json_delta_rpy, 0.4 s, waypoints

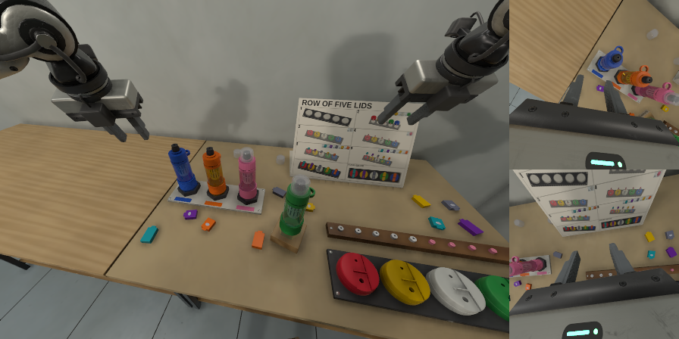R 458 -363 1112, 49 -8 -87, -17 -99 0, 55. L 500 238 1078, 40 3 -92, 10 -100 1, 39. Base. Head -5 40. Camera 125 -8 1268, 76 -7 -64, -9 -100 0

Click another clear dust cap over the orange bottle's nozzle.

{"right": {"position": {"x": 0.0, "y": 0.0, "z": 0.1}, "rotation": {"roll": -0.1, "pitch": 0.0, "yaw": 0.0}}, "left": {"position": {"x": -33.0, "y": 98.5, "z": 27.2}, "rotation": {"roll": 0.6, "pitch": -5.3, "yaw": 3.7}}}
